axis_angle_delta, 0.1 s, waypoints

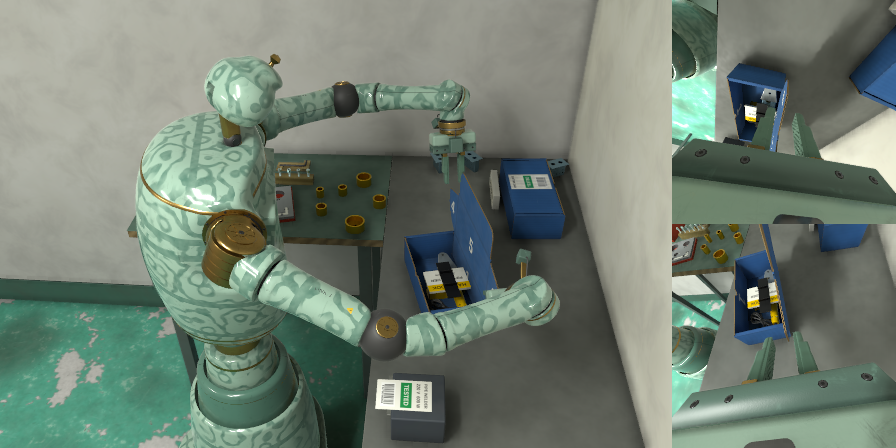R 607 -190 185, -3 74 -67, 100 4 0, 27. L 596 222 220, 0 -33 -94, 100 2 0, 26. Base. Camera 219 -1211 1222, 3 79 -61, 99 -9 -5

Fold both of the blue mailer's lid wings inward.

right position: 0.0 0.4 -0.4
left position: -0.1 -0.2 -0.6; rotation: 0.29 -0.40 0.87 0.3
base: 0.0 0.0 0.0
